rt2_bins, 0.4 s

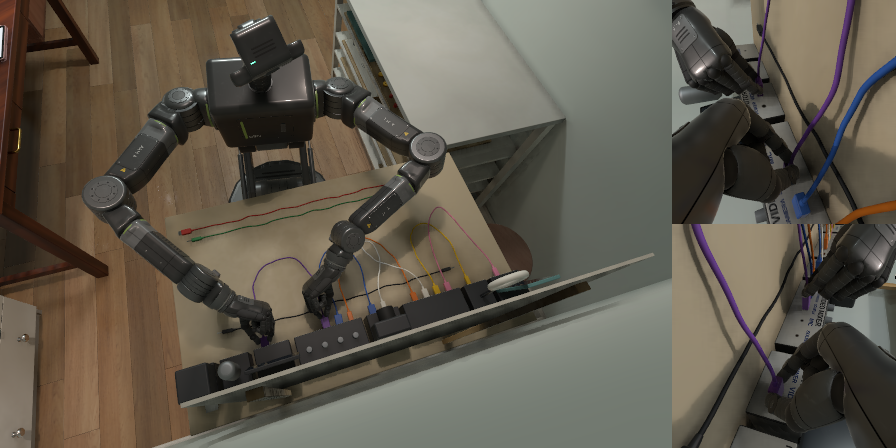R 717 -65 37, 77 11 -63, -14 99 1, 5, tips 18 33 124, 15 62 125, 6 45 63, -10 43 56, -22 42 50. L 675 95 35, 77 12 -63, -14 99 1, 0, tips 15 -39 124, 16 -57 125, 6 -44 69, -10 -40 61, -21 -39 55. Base. Camera 863 45 997, -42 12 -90, 15 99 6

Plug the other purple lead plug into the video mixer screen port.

0 128 128 128 128 128 128 255 128 128 128 128 128 128 128 128 128 128 128 128 128 128 128 134 130 128 128 128 128 255 128 128 128 128 128 128 128 128 127 128 127 128 127 127 128 128 128 128
